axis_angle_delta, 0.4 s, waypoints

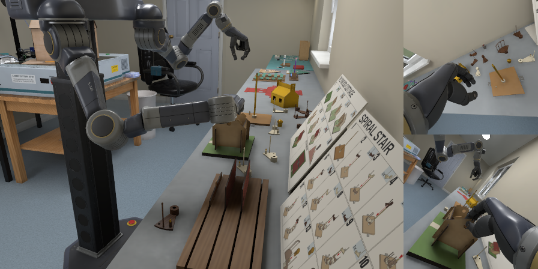R 481 56 130, -11 61 -78, -17 76 62, 0, tips 16 43 122, 24 55 126, 6 54 126, -10 40 59, -21 38 54. L 358 521 282, 2 -1 -100, -87 -49 -1, 18, tips 15 -30 125, 23 -63 125, 6 -63 125, -10 -40 66, -21 -39 60. Base. Camera 817 -878 438, -40 85 -35, 91 42 0

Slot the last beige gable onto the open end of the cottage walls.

right position: 0.0 0.1 -2.4; rotation: -0.87 0.49 -0.01 0.3; thumb: 0.4 2.6 -1.3; index: -0.4 -2.1 -1.0; middle: -0.1 -1.9 -1.2; ring: 0.0 0.0 0.0; little: 0.0 0.0 0.0
left position: 0.1 0.0 0.0; gripper: 1.8; thumb: 0.0 0.0 0.0; index: 0.0 0.0 0.0; middle: 0.0 0.0 0.0; ring: 0.0 0.0 0.0; little: 0.0 0.0 0.0
base: 0.0 0.0 0.0
